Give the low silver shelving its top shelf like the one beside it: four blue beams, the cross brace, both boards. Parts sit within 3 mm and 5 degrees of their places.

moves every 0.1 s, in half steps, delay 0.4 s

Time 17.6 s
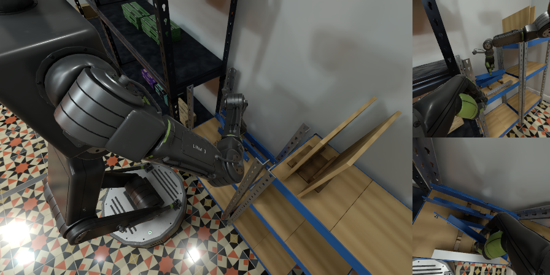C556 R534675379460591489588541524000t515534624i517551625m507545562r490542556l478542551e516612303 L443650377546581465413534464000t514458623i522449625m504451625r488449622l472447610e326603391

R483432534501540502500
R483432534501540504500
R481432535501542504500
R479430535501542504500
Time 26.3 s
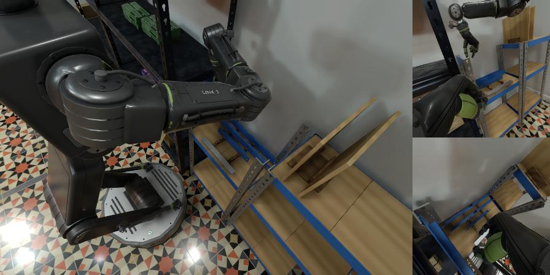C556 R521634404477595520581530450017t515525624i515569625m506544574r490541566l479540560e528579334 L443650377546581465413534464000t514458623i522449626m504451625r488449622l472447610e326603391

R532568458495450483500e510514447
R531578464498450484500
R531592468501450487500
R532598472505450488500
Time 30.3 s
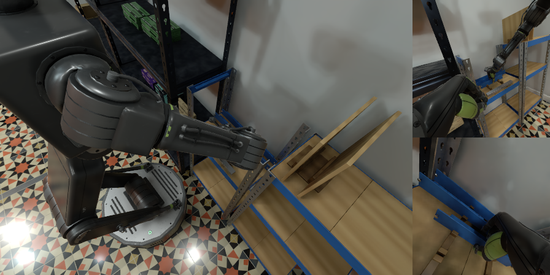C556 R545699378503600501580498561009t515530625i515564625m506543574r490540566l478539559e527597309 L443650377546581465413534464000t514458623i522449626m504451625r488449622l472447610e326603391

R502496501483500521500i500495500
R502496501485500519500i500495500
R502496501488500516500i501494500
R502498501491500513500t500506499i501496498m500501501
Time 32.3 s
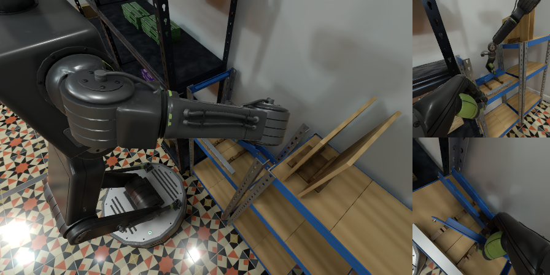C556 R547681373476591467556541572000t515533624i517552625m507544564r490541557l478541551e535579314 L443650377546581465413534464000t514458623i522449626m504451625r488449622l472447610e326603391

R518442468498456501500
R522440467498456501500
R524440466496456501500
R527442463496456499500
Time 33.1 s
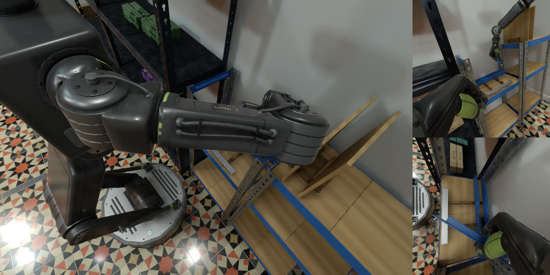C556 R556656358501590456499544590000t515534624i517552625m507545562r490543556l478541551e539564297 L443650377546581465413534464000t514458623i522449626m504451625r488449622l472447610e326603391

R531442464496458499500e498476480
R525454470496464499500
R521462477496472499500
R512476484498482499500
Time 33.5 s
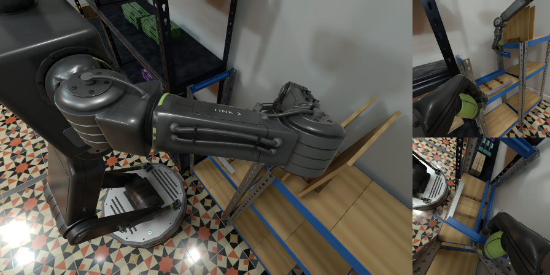C556 R564644350517588456470547583000t515534624i517552625m507545562r490543556l478541551e539559290 L443650377546581465413534464000t514458623i522449626m504451625r488449622l472447610e326603391

R507482490498488499500
R502488493
R501492498500496500500
R499494498500498500500
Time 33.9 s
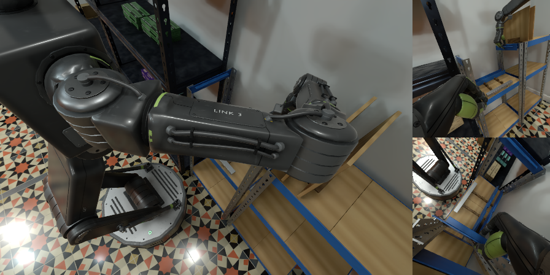C556 R570635344527587459451549572000t515534624i517552625m507545562r490543556l478541551e539555286 L443650377546581465413534464000t514458623i522449626m504451625r488449622l472447610e326603391

Rt503509498i501493498
hold
hold
hold
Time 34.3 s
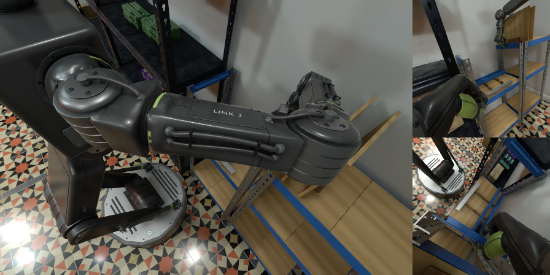C556 R571633342530587460448550569000t515534624i517552625m507545562r490543556l478541551e539554285 L443650377546581465413534464000t514458623i522449626m504451625r488449622l472447610e326603391

hold
hold
Rt500509497
hold
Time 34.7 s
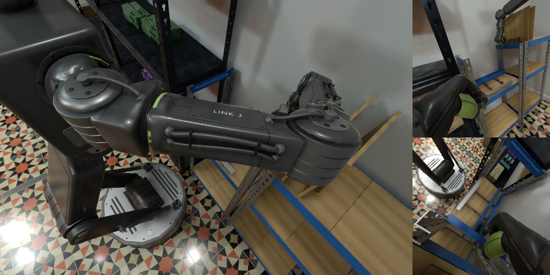C556 R571633342530587460448550569001t517534624i516554626m507545562r490543556l478541551e539554285 L443650377546581465413534464000t514458623i522449626m504451625r488449622l472447610e326603391

hold
R502496491499498498500
R508498483
R509498481501498498500
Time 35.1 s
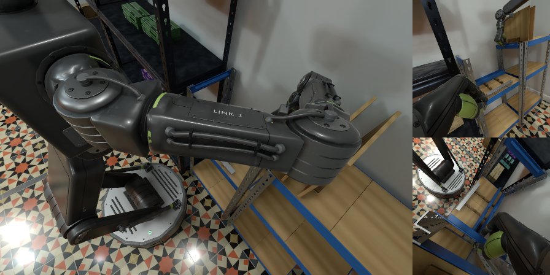C556 R571633342530587460448550569001t516534624i516554626m507545562r490543556l478541551e539554285 L443650377546581465413534464000t514458623i522449626m504451625r488449622l472447610e326603391

R506496486
R505496490
R506496492
R504498493
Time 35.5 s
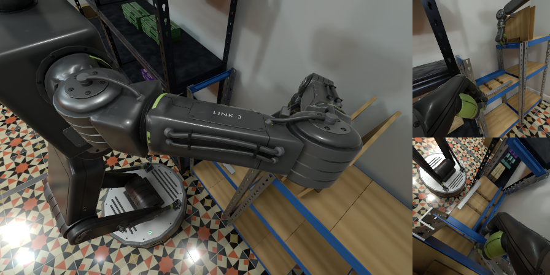C556 R572633340531586460447550569001t516534624i516554626m507545562r490543556l478541551e538554284 L443650377546581465413534464000t514458623i522449626m504451625r488449622l472447610e326603391

R504498493
R504496491
R504496491
R504496493
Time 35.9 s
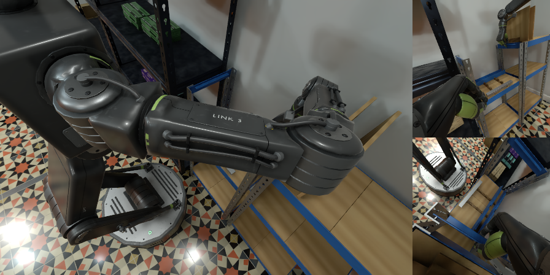C556 R574633338531587461447550569001t516534624i516553626m507545562r490543556l478541551e538554282 L443650377546581465413534464000t514458623i522449626m504451625r488449622l472447610e326603391

R504496493
R503496495
hold
R501498496
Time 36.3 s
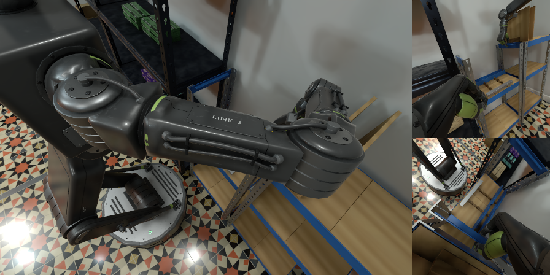C556 R575633336531587461447550569000t516534624i516554626m507545562r490543556l478541551e538555281 L443650377546581465413534464000t514458623i522449626m504451625r488449622l472447610e326603391

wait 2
R501502496
R501506498 Lt501498500
R499508498t500506498i502490496
R499510498
R498510499
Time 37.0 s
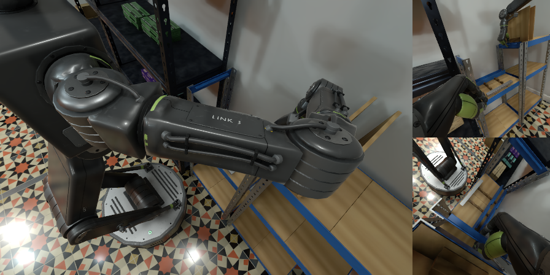C556 R576633335531587461447550569000t516535623i516555626m507545562r490543556l478541551e538555281 L443650377546581465413534464000t514458623i522449626m504451625r488449622l472447610e326603391

R496506501
hold
R497498503
hold
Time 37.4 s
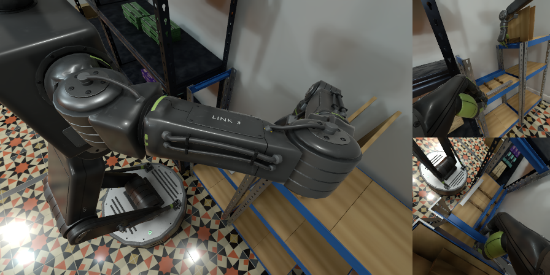C556 R576635335531587461447550569000t516536623i517554626m507545562r490543556l478541551e538556281 L443650377546581465413534464000t514458624i522449626m504451625r488449622l472447610e326603391

hold
hold
hold
R497496503
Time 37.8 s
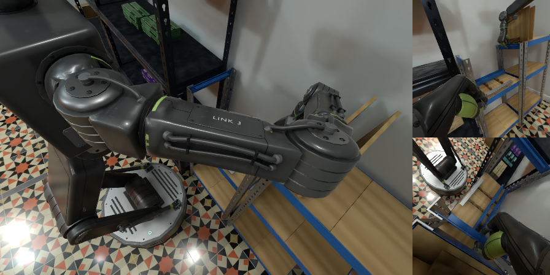C556 R575636336531587461447550569000t516536623i517553625m507545562r490543556l478541551e538556281 L443650377546581465413534464000t514458624i522449626m504451625r488449622l472447610e326603391

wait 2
Rt500505499i500494498
R497498503t500502500i500498500
R495498504t500499500i500501500
Rt500498500i500503500
Rt500496499i500505499 Lt500498499
Rt500485500i499519500m500499505r500498504l500500503
R498496501t500483500m500499504r500499504l500499503
Rt500491500i499512500m500499507r500498507l501498506
Rt499501500i499504500m500500506l500499503
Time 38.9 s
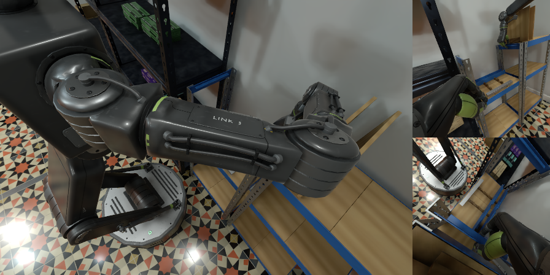C556 R575636336531587461447550569002t516532624i517553625m507545562r490543556l478541551e538556282 L443650377546581465413534464000t514458624i522449626m504451625r488449622l472447610e326603391

Rm500500506r500499505l500500503
Rr500500502l500500502
R496498501m500500502r500500502
R495498504l501500501
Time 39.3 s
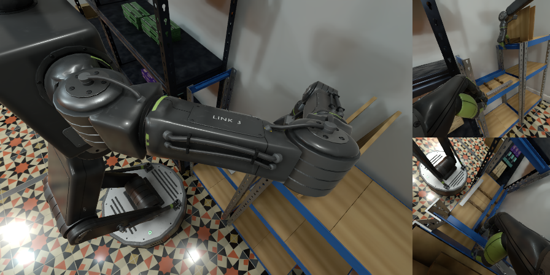C556 R575636336531587461447550569025t516517624i516571625m507543567r490541561l478540555e538556282 L443650377546581465413534464000t514458623i522449626m504451625r488449622l472447610e326603391

R495496505l501500501
R495496505
R495496504l500499501
R497494503
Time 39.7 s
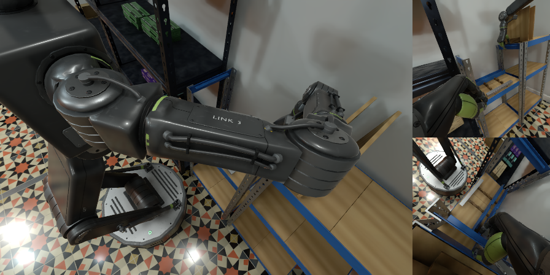C556 R575636336531587461447550569022t515521624i515572625m507543573r490540565l478540558e538556282 L443650377546581465413534464000t514458623i522449626m504451625r488449622l472447610e326603391

R499484502e502488499
R496472501
R495456504502502499500
R492450509504506501500
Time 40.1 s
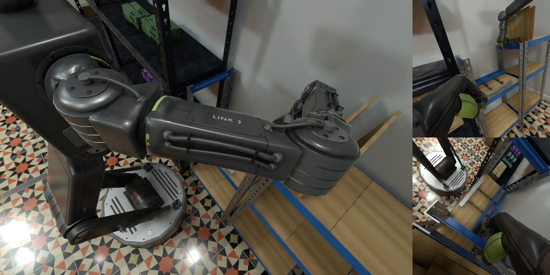C556 R574636337531587461447550569022t515521624i515572625m507543574r490540566l479539559e538556282 L443650377546581465413534464000t514458623i522449626m504451625r488449622l472447610e326603391

R488472518507514502500
R484500523509520504500
R484512523509520504500
R488508518509516504500
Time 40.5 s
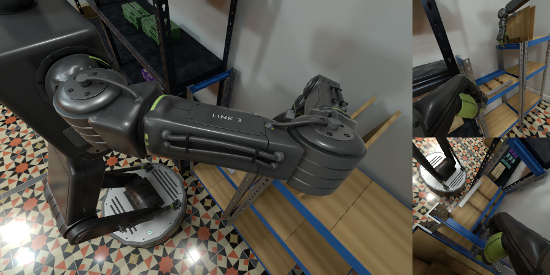C556 R574630338531587461448550569022t515521624i515572625m507543574r490540566l478539560e538553281 L443650377546581465413534464000t514458623i522449626m504451625r488449622l472447610e326603391

R491506513507510502500
R494504508504506501500
R495500505502504499500
hold
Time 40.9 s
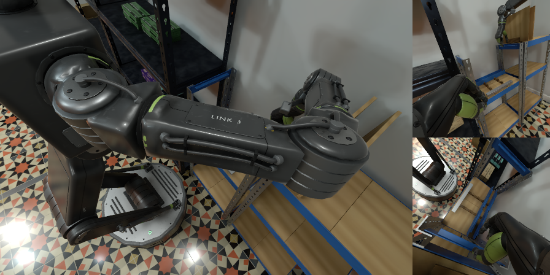C556 R571628342525590463456544578022t515521624i515572625m507543574r490540566l478539560e538553280 L443650377546581465413534464000t514458623i522449626m504451625r488449622l472447610e326603391

R498498501
hold
hold
hold
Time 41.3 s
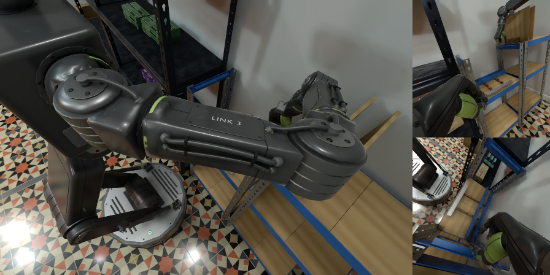C556 R570630344522591465460541582022t515521624i515572625m507543574r490540566l478539560e538554280 L443650377546581465413534464000t514458623i522449626m504451625r488449622l472447610e326603391

hold
hold
R499498498
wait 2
R498498501
hold
Rt500497501i500505501m499500505
Rt500487502i501514501m499504521
